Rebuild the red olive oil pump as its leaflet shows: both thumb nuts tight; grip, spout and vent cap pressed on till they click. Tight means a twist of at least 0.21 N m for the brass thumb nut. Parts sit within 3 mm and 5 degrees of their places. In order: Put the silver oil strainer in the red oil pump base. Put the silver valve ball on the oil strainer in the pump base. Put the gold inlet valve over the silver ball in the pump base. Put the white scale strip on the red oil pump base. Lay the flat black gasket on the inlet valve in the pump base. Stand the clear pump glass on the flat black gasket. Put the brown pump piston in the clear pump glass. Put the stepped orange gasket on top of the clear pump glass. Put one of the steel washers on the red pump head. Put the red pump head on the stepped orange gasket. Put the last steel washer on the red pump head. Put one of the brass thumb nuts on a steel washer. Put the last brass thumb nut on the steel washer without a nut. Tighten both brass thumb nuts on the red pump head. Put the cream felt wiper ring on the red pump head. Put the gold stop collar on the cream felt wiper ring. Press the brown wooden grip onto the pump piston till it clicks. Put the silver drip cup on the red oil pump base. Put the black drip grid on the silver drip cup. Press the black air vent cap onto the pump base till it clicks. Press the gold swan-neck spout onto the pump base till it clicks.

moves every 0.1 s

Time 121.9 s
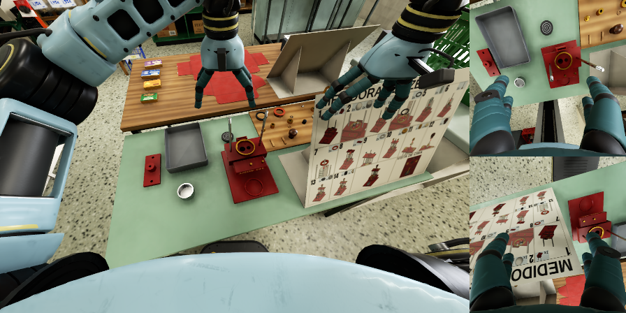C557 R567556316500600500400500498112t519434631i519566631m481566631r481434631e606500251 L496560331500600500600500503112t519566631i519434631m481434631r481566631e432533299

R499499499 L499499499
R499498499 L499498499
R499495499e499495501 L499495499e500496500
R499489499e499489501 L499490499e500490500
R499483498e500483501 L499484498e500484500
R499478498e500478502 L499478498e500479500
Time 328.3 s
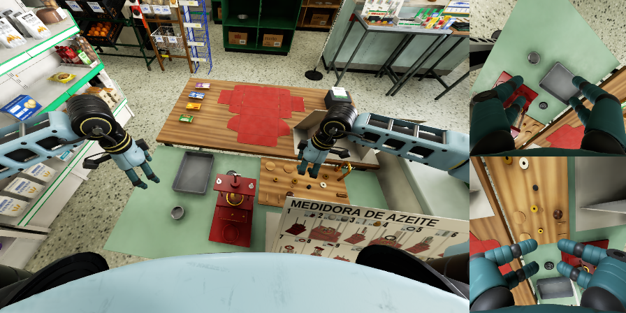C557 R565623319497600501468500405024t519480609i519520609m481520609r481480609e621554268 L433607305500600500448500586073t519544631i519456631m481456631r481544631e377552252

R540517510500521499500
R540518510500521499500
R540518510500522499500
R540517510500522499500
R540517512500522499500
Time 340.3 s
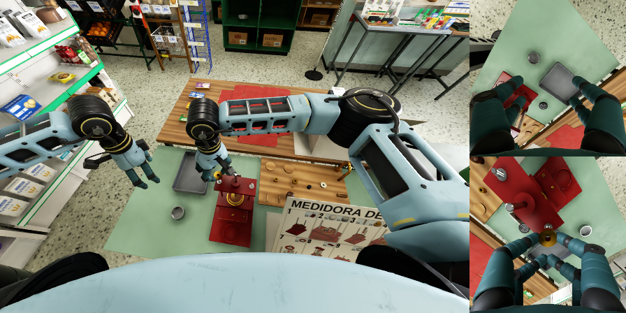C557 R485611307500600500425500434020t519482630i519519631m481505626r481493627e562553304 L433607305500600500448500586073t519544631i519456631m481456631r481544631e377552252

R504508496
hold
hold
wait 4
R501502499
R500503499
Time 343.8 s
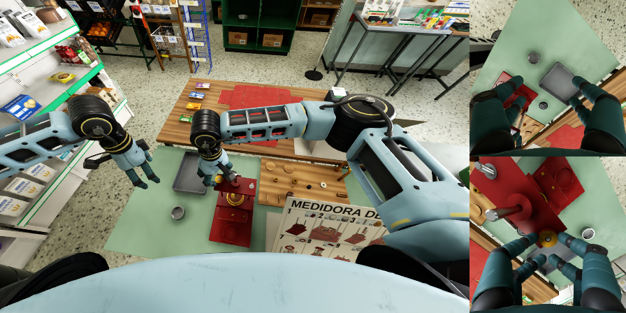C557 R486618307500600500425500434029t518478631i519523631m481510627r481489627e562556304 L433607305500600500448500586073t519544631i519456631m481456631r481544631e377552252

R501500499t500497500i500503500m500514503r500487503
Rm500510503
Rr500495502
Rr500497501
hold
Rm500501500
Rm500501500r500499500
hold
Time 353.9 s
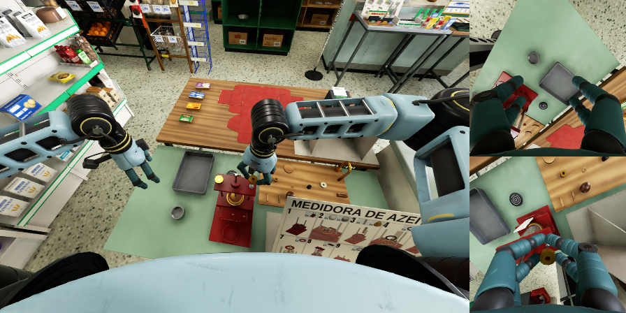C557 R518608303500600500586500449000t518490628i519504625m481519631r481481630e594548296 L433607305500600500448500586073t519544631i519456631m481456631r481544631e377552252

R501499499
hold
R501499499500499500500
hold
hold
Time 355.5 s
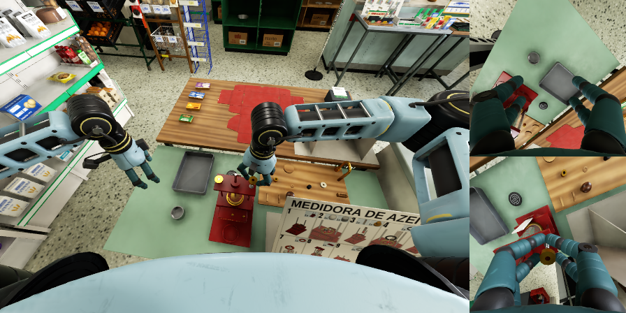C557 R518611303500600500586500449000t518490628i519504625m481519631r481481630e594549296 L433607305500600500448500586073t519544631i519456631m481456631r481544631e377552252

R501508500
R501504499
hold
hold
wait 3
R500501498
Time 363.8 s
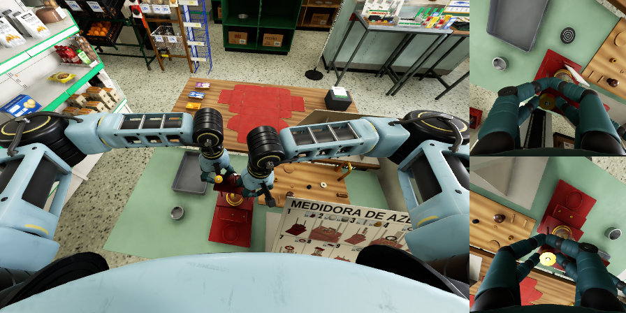C557 R517617294500600500405500470000t518493626i519503625m481518631r481482630e593558295 L487618307500600500595500530000t519508627i519497625m481482631r481518631e412558293

R499499498500506500500 L500498499500506500500
L500499499500501500500
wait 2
Rt500505498i500491495m500474487r500526487 Lt500494497i500509494m500527486r500474486
R500499498500499500500t500496502i500504502m500487495r500513495 L499498499500499500500t500504501i500496501m500513494r500487494
Rt500485504i500518506m500503500r500497500 Lt500515504i500482506m500498500r500503500
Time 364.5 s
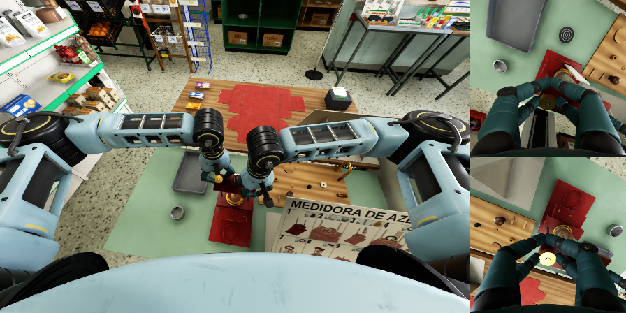C557 R516617294500600500403500475000t518490627i519505626m481519631r481481631e592559296 L487618307500600500597500525000t519510627i519495625m481481631r481519631e412558293

Rt500483504i500522506m500507500r500493500 L500498499500500500500t500517504i500478506m500493500r500507500
R502499500500487500500m500508501r500492501e502495499 L498499497500487500500m500492500r500508500e498496500
R505499502500466500500 L495499496500466500500t500506501
R507500504500448500500m500503500r500497500 L493500494500448500500m500497500r500502500
R508500505500440500500r500499500 L492500493500440500500
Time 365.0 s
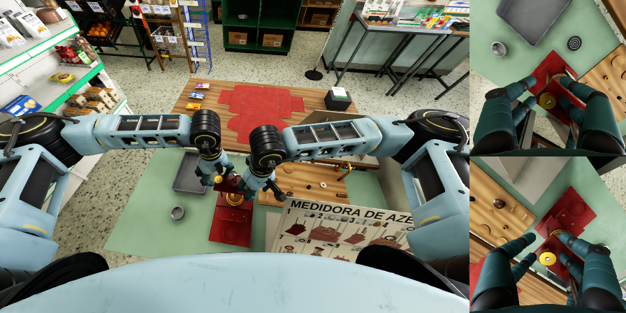C557 R518618295500600500417500444034t518475631i519525631m481526631r481474631e594557295 L486618307500600500583500556034t519525631i519475631m481474631r481526631e411558293

R506500506500438501500m500499500r500501500 L493500492500437500500m500501500
R505499508500437501500e505492498 L495500490500437500500
R503499508501436500500e502491500 L497500489500437500500
R502499509501436500500e500491501 L499500489500437500500
R499500509501437500500e498494502 L500499489500437500500
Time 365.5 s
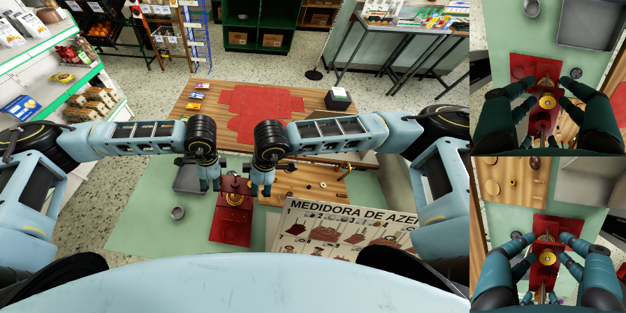C557 R520618300500600500510500401035t518475631i519525631m481525631r481475631e596554295 L484618303500600500490500600035t519525631i519474631m481475631r481526631e408561291

R497500509500437500500e496496503 L502499489499437500500
R495499508501437500500e493496504 L504500490499437500500
R494499507501437500500e494496504 L507500491500437500500
R495499505501451500500e495497503 L506500493500450500500
R497500502500472500500e497499502 L504499496500471500500
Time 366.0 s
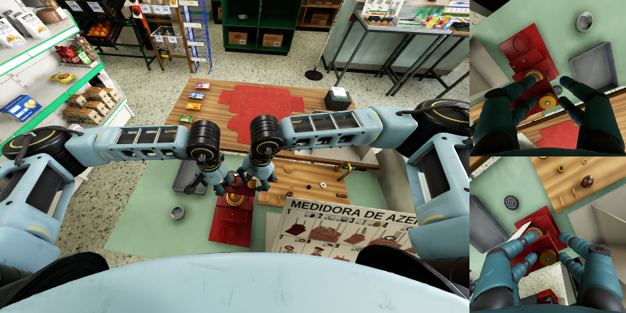C557 R518618303500600500584500445035t518475631i519525631m481525631r481475631e593553296 L486618299500600500416500555035t519525631i519474631m481475631r481526631e410565291

hold
hold
hold
R500499499t500501500i500499500m500498500r500501500 Lt500499500i500501500
R500499499500499500500t500512500i500488500m500487500r500512500 L500500499500500500500t500488500i500512500m500511500r500489500
R500499498500502500500 L499500499500503500500
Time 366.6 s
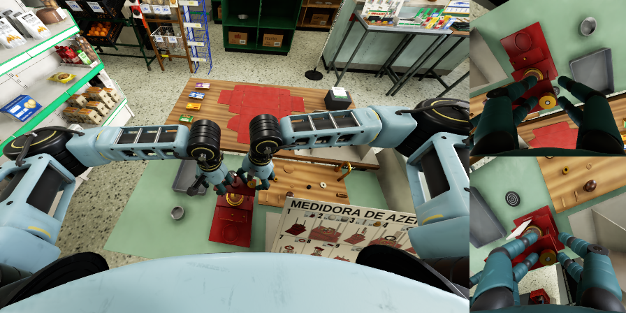C557 R518618303500600500586500449024t518481631i519521631m481520632r481479631e593552296 L486618299500600500414500551024t519519631i519479631m481479631r481521631e410565291

R502499496500521500500t500511500i500489500m500492500r500511500 L497500501500522500500t500490500i500511500m500511500r500489500
R505500494500543500500t500501499i500495498m500492497r500507497 L495500503500543500500m500499500r500501500
R506500492500558500500t500505496i500487493m500481491r500518491 L494500506500558500500t500498499i500503498m500505498r500495498
R505500490500563500500t500510493i500481488m500473485r500526486e507503496 L494500508500562500500t500494497i500511495m500514495r500486495
R503500489500563500500t500512493i500481489m500471484r500528485e502501498 L496499508500563500500t500488494i500518490m500524490r500476490
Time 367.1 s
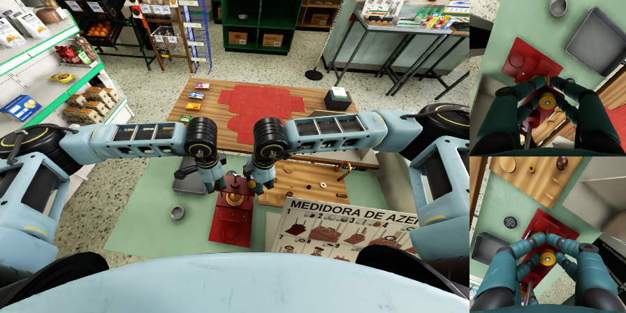C557 R520618300499600500532500405000t518492627i519503625m481518631r481481631e595554295 L484618301500600499468501595002t519510629i519492628m481481631r481519631e408563290

R501499489500563499500t500509495i500486492m500469483r500530484e502504499 L498499509500563500500t500485492i500523487m500530485r500470485
R499499489500563500500e501505499 L500499509501563500500m500530485r500470485
R497499489500564500500m500469483r500531483e499507500 L502499509501563500500t500490495i500516491
R495499490500564500500e496505502 L504499508501563500500i500515491
R494499491499563500500 L506499507500564499500m500529485r500471485
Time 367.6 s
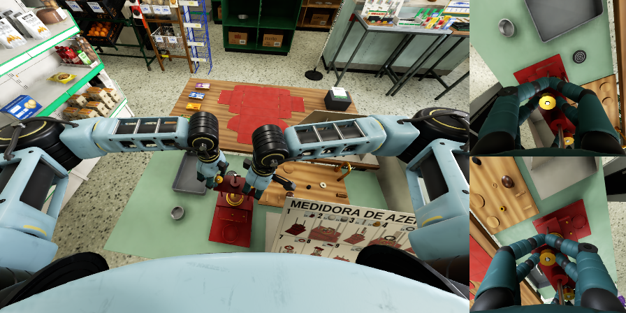C557 R519618296500600501439501421000t518492626i519503624m481518631r481482631e595556295 L484618306499600500561501579000t519507627i519496626m481482631r481518631e409559292

R492499493499563500500 L507499506500564499500
R492499494500560500500 L508499504500560499500
R494499496500542500500 L506499502501541500500r500472486
L503499500501520500500i500515492
hold
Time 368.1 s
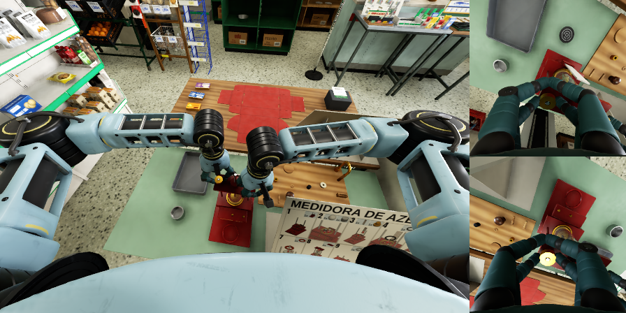C557 R516618294500600500403500475000t518492626i519503624m481518631r481482631e592558296 L487618307500600500597500525000t519507627i519496626m481482631r481518631e412558294

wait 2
Rt500507497i500490494m500471484r500529485 Lt500492496i500513492m500527487r500473487
R500499499500499500500t500499501i500501500m500482492r500518492 L500499499500499500500t500501499i500502498m500516493r500484493
Rt500488503i500515505m500499498r500501498 Lt500513503i500487504m500501499r500499499
R500499499500497500500t500483504i500522506m500507500r500493500 L499499499500497500500t500518503i500479504m500493500r500507500
R503499500501479500500m500508500r500492500 L496499498500479500500i500480504m500492500r500508500
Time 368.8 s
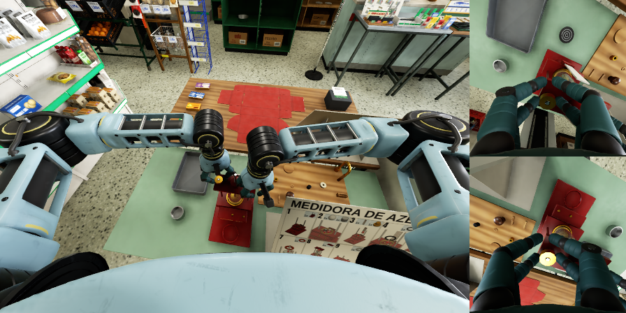C557 R516618294500600500404500473015t518482629i519513628m481520630r481480630e593558296 L487618308500600500596500526014t519517630i519487629m481480631r481520631e412558294

R506499502501458500500t500492502m500508501r500493501 L493499496500458500500m500493500r500508500
R508500504500443500500m500504501r500497501 L492500493500443500500m500497500r500503500
R507500505500438500500m500501500e507491497 L493500492500438500500e493503496
R506500507500437500500e505490498 L494500491500437500500e493503496
R504499508500437500500e503491499 L496499490500437500500m500501500r500499500e495503497
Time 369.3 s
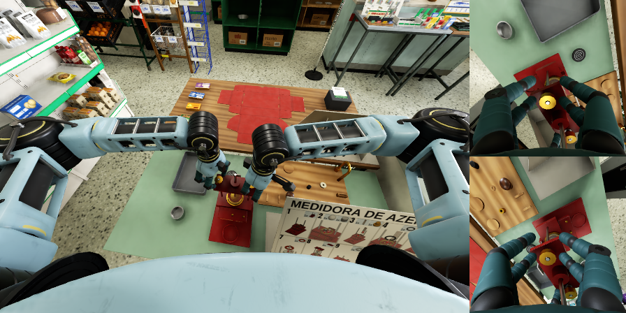C557 R519618297500600500452500412034t518474631i519525630m481526631r481474631e595556295 L484618305500600500549500587035t519525631i519475631m481474631r481526631e409559292

R502499509500437500500e502494500 L497500489500437500500
R500499509500437500500e500495501 L500500489500437500500
R499500509501437500500e497495502 L502500489500437500500
R497500508501437500500e496496503 L503499489499437500500
R495499508501437500500e494495504 L505499490499437500500
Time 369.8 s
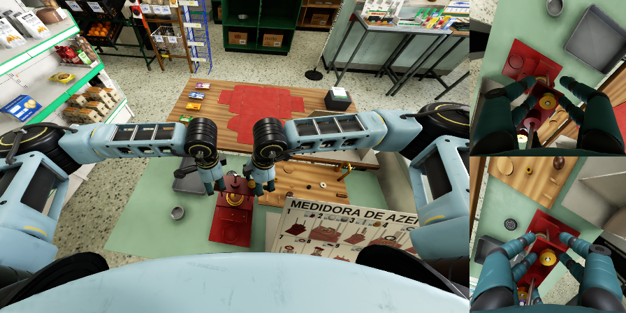C557 R519618301500600500546500411034t518474631i519525630m481526631r481474631e595553295 L484618301500600500454500589035t519525631i519475631m481474631r481526631e408562291

R493499506500441500500e492495505 L506499492500441500500
R495499504500459500500 L505500494500459500500
R497500501500479501500 L502500497500479500500
hold
hold
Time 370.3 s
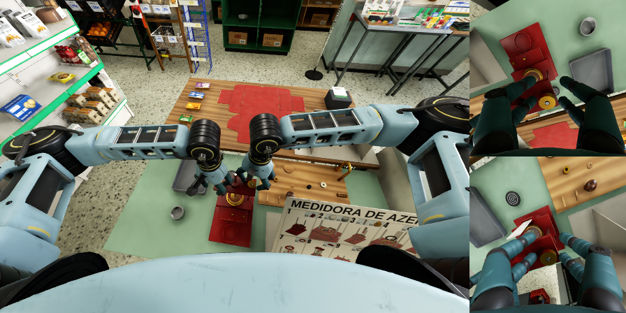C557 R518617303500600500586500450034t518474631i519525630m481526631r481474631e593551296 L486617299500600500414500551035t519525631i519475631m481474631r481526631e410564291

hold
Rt500506500i500495501m500494500r500507500 Lt500495500i500505500m500506500r500494500
R501499498500503500500t500512500i500489501m500488500r500513500 L500500499500503500500t500489500i500511500m500512500r500488500
R503499496500522499500t500512500i500489500r500513499 L498500501500522500500t500489500i500511500m500512500r500488500
R505499494500543499500t500503499i500496499m500496499r500505499 L495500504500543500500t500499500i500502499m500503499r500498499
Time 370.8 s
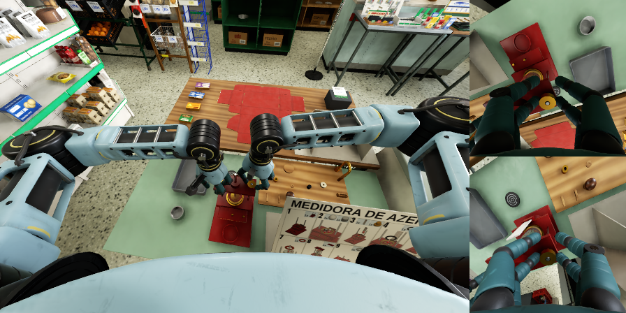C557 R518617303500600500582500443017t518484631i519517631m481520632r481481632e593551296 L486618299500600500418500557018t519516631i519483631m481481632r481519632e410564291

R506500492500558500500t500505497i500490495m500487495r500514494 L494500506500558500500t500497498i500508496m500512495r500489495
R505500490500562500500t500511494i500480490m500476489r500525488 L495500508500562500500t500490495i500518491m500523489r500477489
R503500489500563500500t500517491i500474485m500469483r500532482 L497499509500563500500t500483492i500526486m500532483r500469484
R501500489500563499500i500480488m500469483r500532482 L498499509500563500500t500487493i500520489r500470484
R499499489500563500500t500509496i500486492e499503500 L500499509501563500500t500493496i500512493e503490503
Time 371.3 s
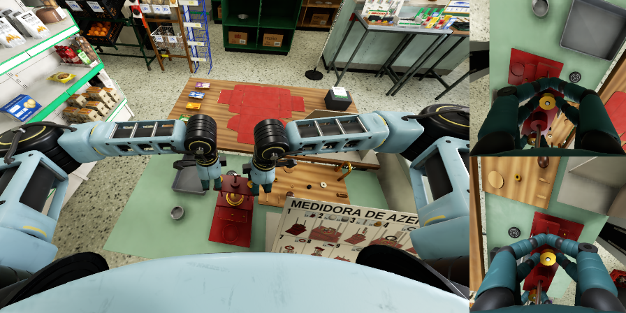C557 R520618299500600500503500400000t518493626i519503625m481518631r481482631e596554294 L483618303500600499497501600000t519508626i519497624m481482631r481518630e408561291

R497499489500563500500t500508496i500487492e498503501 L502499508501563499500i500511494e503490503
R496499489500563500500e498505501 L504499508500563499500
R494499490499563500500e495507502 L506499507500564500500
R492499492499563500500e493507503 L507499505500564500500m500530484
R492499493500560500500m500470484e494507503 L508499504501560500500
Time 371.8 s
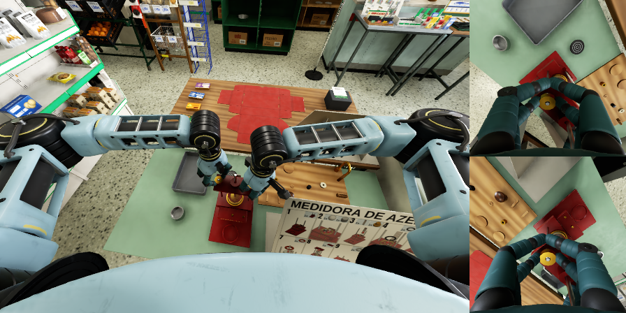C557 R518618295500600500419500442000t518492627i519503625m481518631r481482631e594557295 L485618307499600499582501558000t519508626i519497624m481482631r481518630e411558293

R494499496500542500500e495506502 L506499502501541499500
Re498502501 L503499500501520499500
R499499498
L500499499500501500500
hold
hold
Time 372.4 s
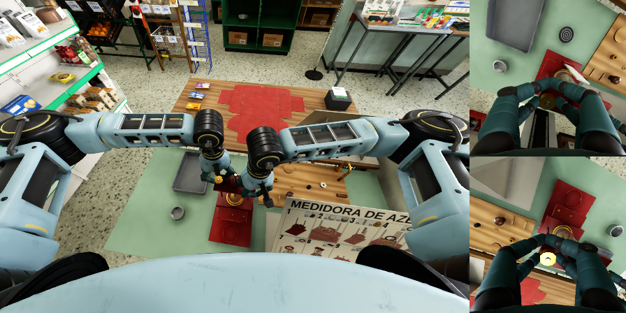C557 R516618294500600500403500475000t518492627i519503625m481518631r481482631e592558296 L487618307500600500597500525000t519508626i519497624m481482631r481518630e412557293

L499499499500499500500
Rt500505497i500491495m500474487r500526486 Lt500496498i500506497m500526487r500475488
Rt500495502i500505502m500489496r500511495 Lt500506502i500493503m500511495r500490496
R500499499500497500500t500485504i500519506m500504500r500496500 L499499498500497500500t500515504i500481506m500496500r500504500
R503499500500479500500t500483504i500522506m500507500r500492500 L497499497500479500500t500516505i500478507m500493501r500508501
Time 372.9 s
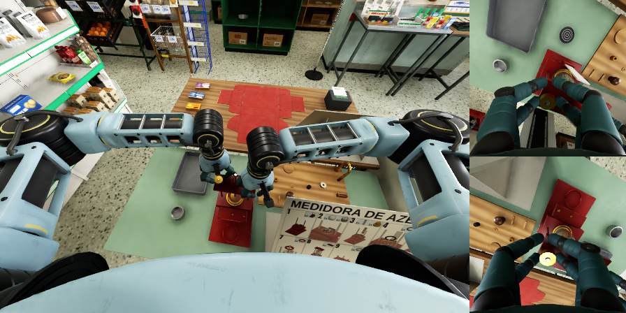C557 R517618294500600500404500472012t518484629i519512628m481520631r481480631e592558296 L487618307500600500596500528014t519517629i519488628m481480631r481520630e412557293

R506499502500458500500m500508500r500492500 L494499496500458500500t500512503m500492501r500508501
R508500504500443500500 L492499494500443500500i500491502
R507500506500438501500m500502500r500498500 L492499492500438500500m500498500r500502500
R505500507501437501500e505490498 L494500491500437500500
R504500508501437500500r500501500e504492499 L496500490500437500500i500499500r500499500
